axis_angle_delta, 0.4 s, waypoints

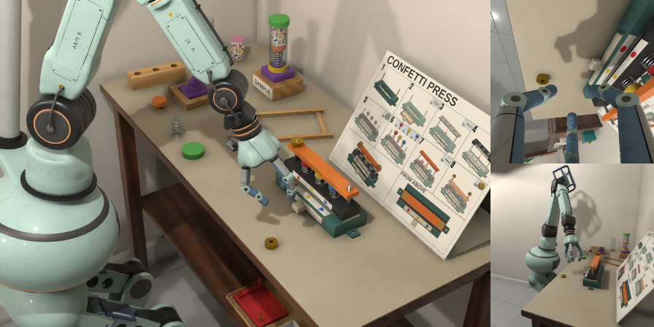R 312 -312 878, 27 -36 -89, 90 -23 37, 54, tips 0 -35 147, 30 17 146, -31 17 147. Camera -411 -1371 1895, 42 69 -59, 86 -52 0

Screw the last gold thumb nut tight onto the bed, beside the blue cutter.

position: -2.3 -2.1 -2.4; rotation: 0.16 0.58 0.80 38.0; gripper: 5.5; thumb: 0.0 -0.1 0.0; index: -0.1 0.0 0.0; middle: 0.0 0.0 0.0
